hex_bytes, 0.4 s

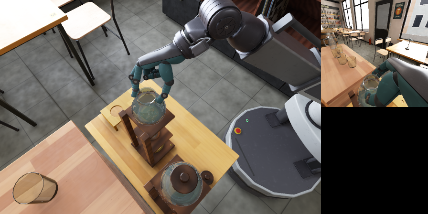R -39 403 252, -21 81 -54, -95 -2 33, 47, tips 15 16 122, 23 79 124, 5 77 124, -8 28 65, -17 31 56. Base. Camera 789, -2 88 47, 100 2 0

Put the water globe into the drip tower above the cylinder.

8C87EE6EC7FC7EC7FC64D7F47AD8028018388007FF83F80180A8008217F97FE81D800800800
